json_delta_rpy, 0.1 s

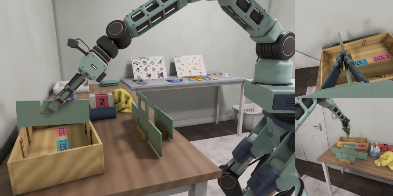R 767 354 175, 61 37 -70, 52 -85 0, 5. Base. Camera 424 890 328, 13 -96 -24, -99 -13 -2

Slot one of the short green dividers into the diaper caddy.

{"arm": {"position": {"x": 0.0, "y": 0.6, "z": -2.4}, "rotation": {"roll": -0.2, "pitch": 0.1, "yaw": 0.0}, "grip": 0.00}}
